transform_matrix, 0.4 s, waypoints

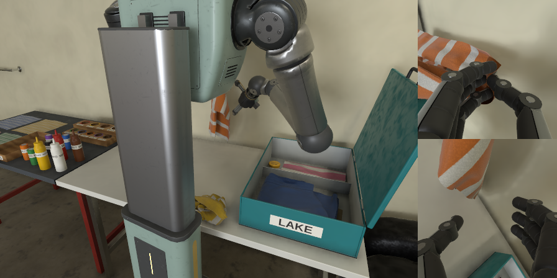R 549 40 287, 58 52 -62, 81 -39 44, 70, tips 0 -44 145, 23 43 146, 0 43 147, -23 43 147. L 587 221 438, 82 8 -57, 57 5 82, 0, tips 0 8 144, 23 3 144, 0 -8 148, -23 3 144. Base. Camera -549 -420 648, 79 46 -41, 50 -86 -1
right matrix: 0.013 0.812 0.584 0.549 0.759 -0.389 0.523 0.040 0.651 0.436 -0.621 0.287; gripper: 0.070; thumb: 0.000 -0.044 0.145; index: 0.023 0.043 0.146; middle: 0.000 0.043 0.147; ring: -0.023 0.043 0.147
left matrix: -0.096 0.568 0.817 0.587 0.995 0.055 0.079 0.221 0.000 0.821 -0.571 0.438; gripper: 0.000; thumb: 0.000 0.008 0.144; index: 0.023 0.003 0.144; middle: 0.000 -0.008 0.148; ring: -0.023 0.003 0.144
base: 0.000 0.000 0.000

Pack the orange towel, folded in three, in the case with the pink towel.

right matrix: 0.177 0.871 0.459 0.538 0.441 -0.487 0.754 0.058 0.880 0.070 -0.470 0.254; thumb: 0.000 -0.045 0.145; middle: 0.000 0.043 0.146; ring: -0.023 0.043 0.146
left matrix: -0.096 0.568 0.818 0.587 0.995 0.055 0.078 0.221 0.000 0.821 -0.570 0.438; thumb: 0.000 -0.002 0.139; index: 0.023 0.004 0.143; middle: 0.000 0.004 0.143; ring: -0.023 0.004 0.143
